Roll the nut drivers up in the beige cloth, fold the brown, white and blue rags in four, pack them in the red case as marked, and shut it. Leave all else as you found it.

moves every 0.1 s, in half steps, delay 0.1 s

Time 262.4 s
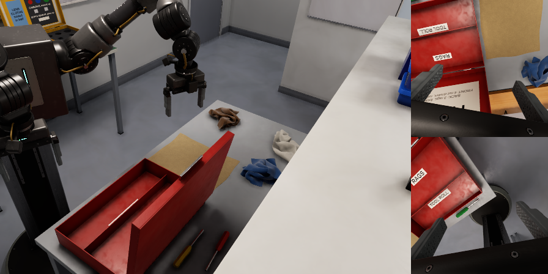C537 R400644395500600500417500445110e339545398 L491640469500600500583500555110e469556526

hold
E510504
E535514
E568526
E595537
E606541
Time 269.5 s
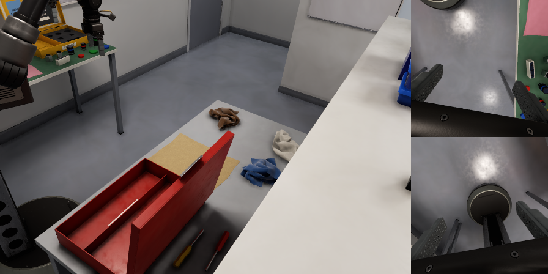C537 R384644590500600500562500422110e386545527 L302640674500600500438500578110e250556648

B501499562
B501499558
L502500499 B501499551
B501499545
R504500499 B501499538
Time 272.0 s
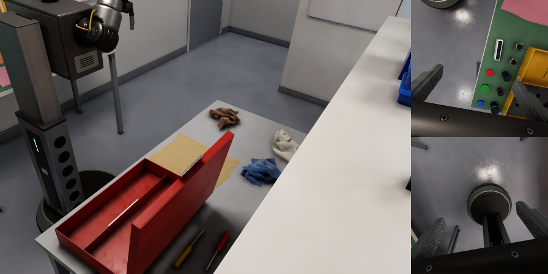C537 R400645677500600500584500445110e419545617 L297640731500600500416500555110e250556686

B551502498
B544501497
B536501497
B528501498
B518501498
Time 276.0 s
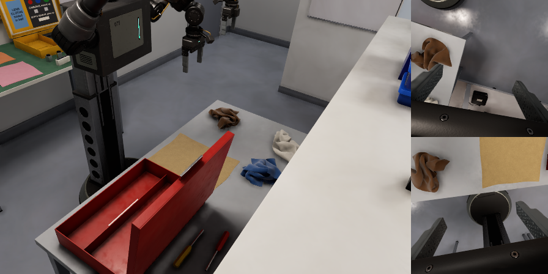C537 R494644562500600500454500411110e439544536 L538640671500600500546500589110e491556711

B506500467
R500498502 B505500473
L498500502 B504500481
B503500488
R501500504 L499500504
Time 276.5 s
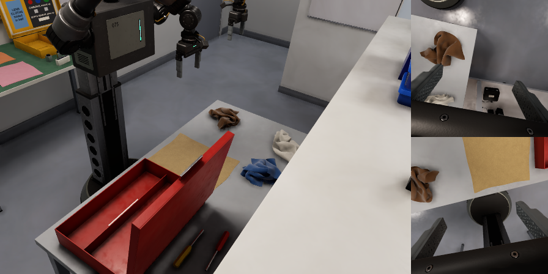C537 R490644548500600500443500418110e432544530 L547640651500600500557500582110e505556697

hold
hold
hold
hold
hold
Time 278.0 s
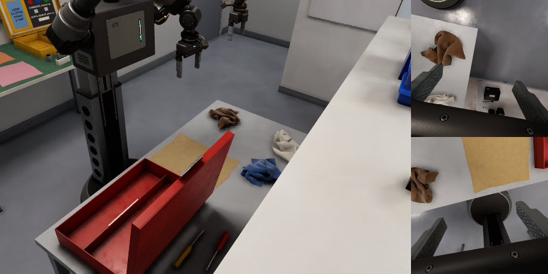C537 R490644549500600500443500418110e432545530 L547640651500600500557500582110e506556696

hold
R499500498
hold
R500500500 B500500498
B500500493
B500500485
B500500476
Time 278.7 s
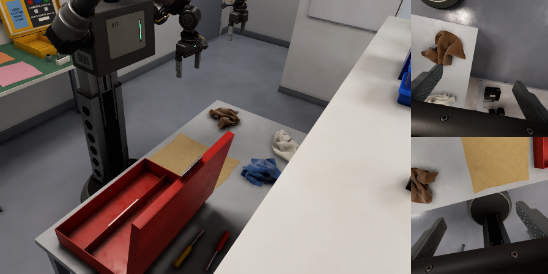C537 R490644548500600500442500418110e432545529 L547640650500600500558500582110e506556695

R498500497 B500500466
L499498496 B500500458
B500500451
B500500444
R499500499 L499500499 B500500437
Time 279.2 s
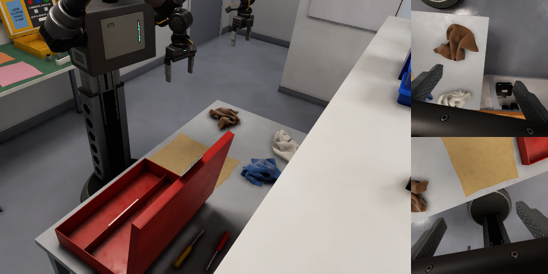C537 R480644535500600500432500427110e420545525 L551640628500600500568500573110e517556679

B500500431
R497500497 L498498496 B500500427
B501500423
B501500420
B500500419
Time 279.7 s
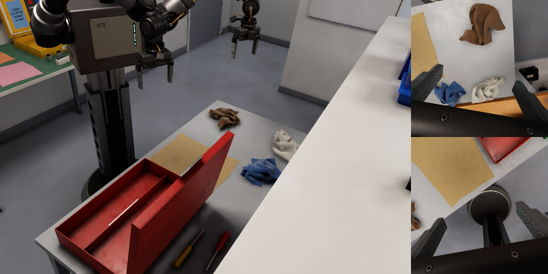C537 R458644515500600500415500447110e397545521 L550640586500600500585500553110e531556644

B500500419
B501500421
B501500422
B500500424
B500500429
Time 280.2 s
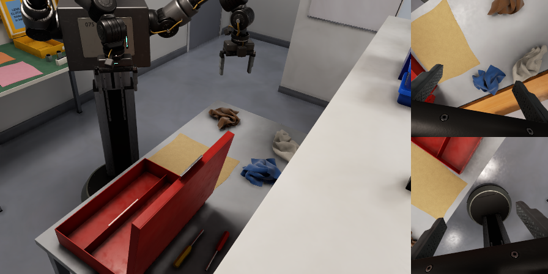C537 R426644500500600500403500476110e370545524 L536640540500600500597500524110e534556601

B501500434
B501500439
L502500502 B500500446
B500500453
B500500461
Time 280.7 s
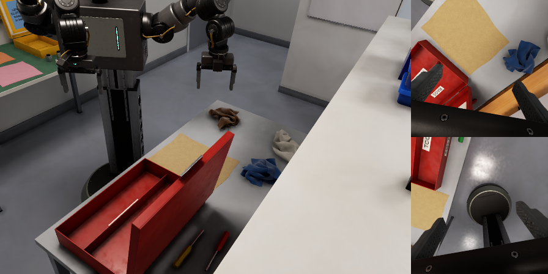C537 R398645496500600500400500500110e349545533 L514640507500600500600500500110e528556567

B500500469
R502500500 L502500502 B500500479
B501500488
R504500502 L502500504 B503500496
B514500500
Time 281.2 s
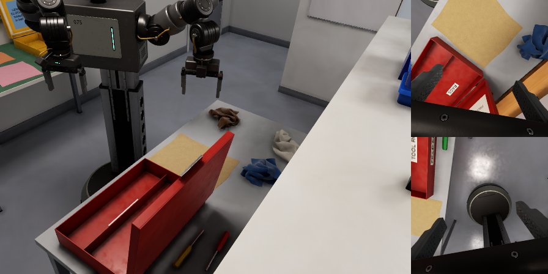C537 R386645496500600500401500510110e342545537 L503640496500600500599500490110e523556554

B529500501
R499502490 B542500499
B545500498
B541500498
B529500499
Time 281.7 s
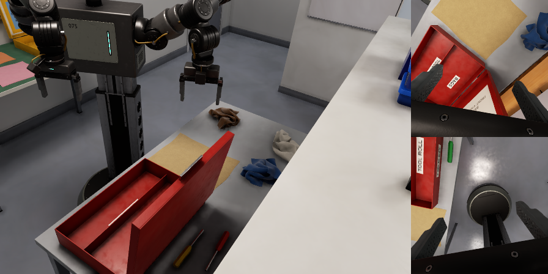C537 R386644480500600500400500510110e341545521 L502640480500600500600500490110e522556538

hold
L502492522 B502500506
B501500516
B503500526
L503504494 B506500533
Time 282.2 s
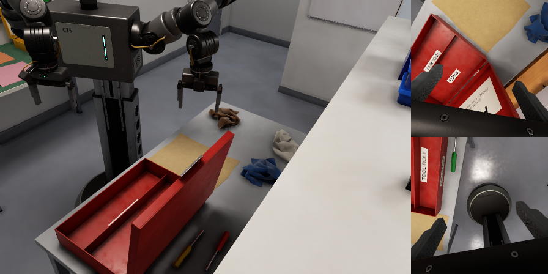C537 R385645472500600500400500509110e341544513 L502640473500600500600500491110e522556532

R503510482 B508500540
B509500548
R502498504 B510501555
L501496514 B511501561
B512501566
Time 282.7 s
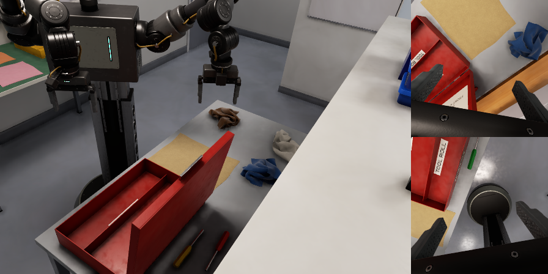C537 R405645467500600501400500492110e354545501 L520641488500600500600500508110e529556550

B513501571
B514501576
R503502497 B514501577
B514501580
L500498506 B514501580
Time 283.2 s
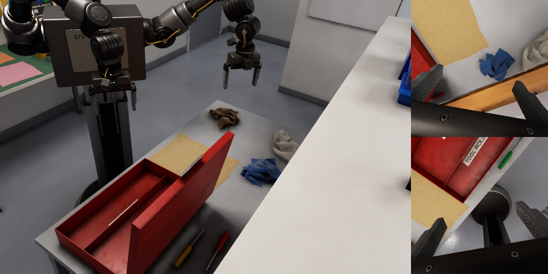C537 R438645469500600500406500465110e379545487 L542640521500600500594500535110e534556582

B515501581
B515502581
B514501576
B513501573
B512501569
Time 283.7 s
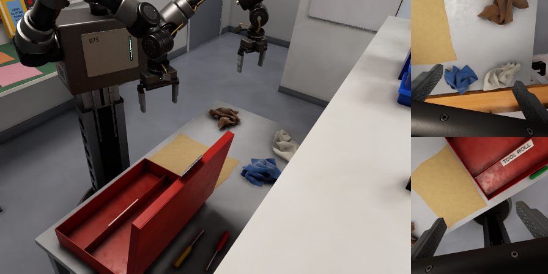C537 R471645481500600500421500438110e410545480 L555640562500600500579500562110e529556618

B512501565
B511501558
R497500497 B509501552
B508501543
L498498497 B507501537
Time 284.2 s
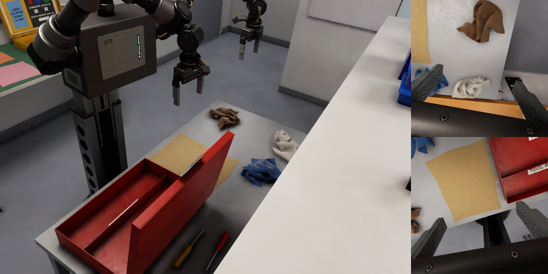C537 R494644496500600500438500422110e435545481 L557640595500600500562500578110e518556643

B505501528
B503501519
L499498498 B501501510
R498500497 L499498496
hold
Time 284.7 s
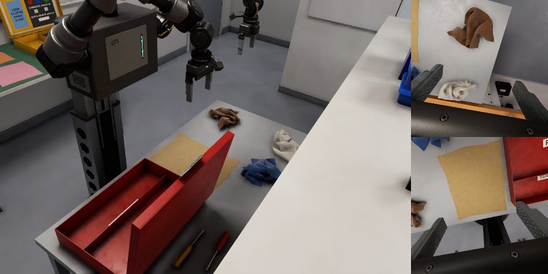C537 R502644504500600500446500416110e444545483 L555640608500600500554500584110e512556652

hold
hold
hold
B500500500
L499500503
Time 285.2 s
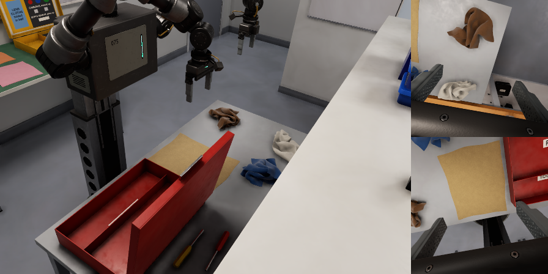C537 R502645504500600500446500416110e444545483 L555640607500600500554500584110e512556652

L502498506497498499500
L503500512494498499500
L507500522493496497500
L510502530492496498500e486512530
L510504534489494498500e482518538
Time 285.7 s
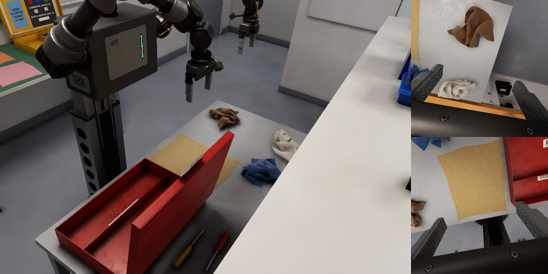C537 R502645503500600500446500416110e444545483 L556640610501600497553502585110e511558655

L511508538486494497500e481526548
L512514540483494496500e479538556
L511520543482494498500e480544558
L511528543480496499500e480556561
L512534540479496497500e481564560
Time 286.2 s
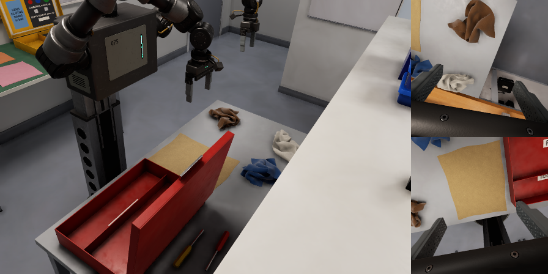C537 R501645503500600500446500416110e444545483 L558643620503599484549512586110e506565668

L512544533476498496500e483574559
L509552521475500497500e489582553
L510562508475504497500e496592545
L512568492475506497500e504600536
L513572475475510497500e514602522
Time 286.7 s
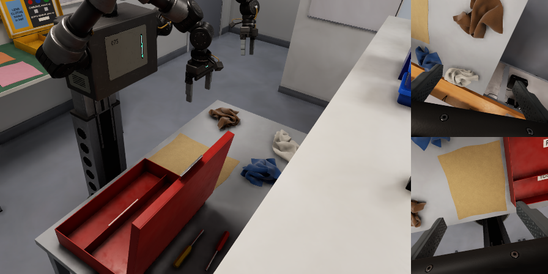C537 R501644504500600500446500416110e444545483 L561655627505593463549530582110e502585682

L512574456475514497500e523604509
L512574437475518497500e531604499
L513568418475522495500e542598485
L514562400478526492500e549592469
L514554386482528490500e556582454
